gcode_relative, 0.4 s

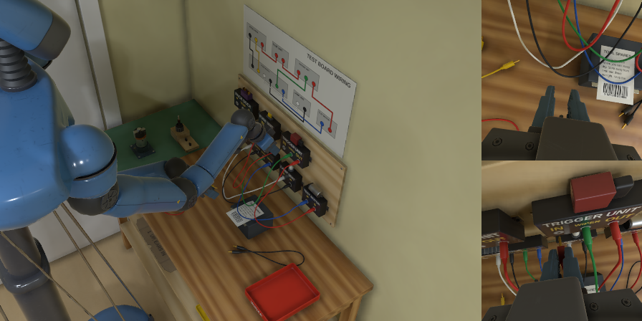R 746 8 282, 58 0 -81, 0 -100 0, 10. L 531 76 126, 58 0 -82, 1 -100 1, 22. Base. Camera -58 -1029 1437, 40 62 -68, 84 -54 0

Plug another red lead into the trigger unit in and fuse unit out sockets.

T1 G91 G1 X10.7 Y0.3 Z-0.1 A0.0 B0.0 C0.0 S0.0
